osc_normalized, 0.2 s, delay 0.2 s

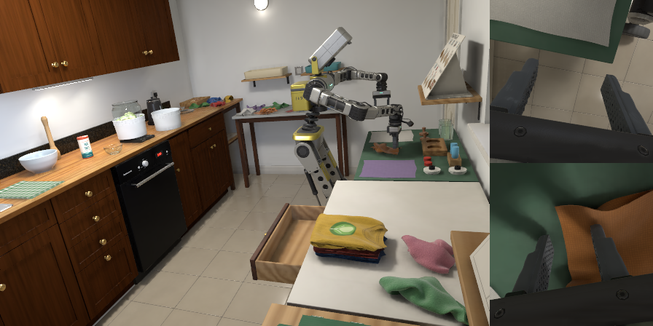R 478 -101 819, -1 -1 -100, -14 -99 1, 40. L 379 303 949, 0 -21 -98, -100 -1 0, 66. Base. Camera 567 -2294 1501, -41 86 -31, 91 39 -14

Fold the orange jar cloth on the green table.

[-0.001, 0.001, -0.020, 0.000, 0.000, 0.000, 0.28, 0.000, 0.000, 0.000, 0.000, 0.000, 0.000, -0.20, 0.000, 0.000, 0.000]
